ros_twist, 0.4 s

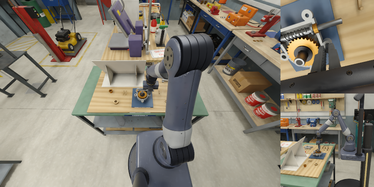R 462 79 101, 0 0 -100, 0 -100 0, 8. Base. Head 0 54. Camera 13 154 714, 58 0 -81, 0 -100 0

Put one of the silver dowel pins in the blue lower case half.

twist: {linear: {x: 0.000, y: -0.002, z: 0.003}, angular: {x: 0.02, y: 0.00, z: 0.00}}
gripper: {position: 0.018}
cmd_vel: {linear: {x: 0.000, y: 0.000}, angular: {z: 0.000}}
head: {pan: 0.00, tilt: 0.00}
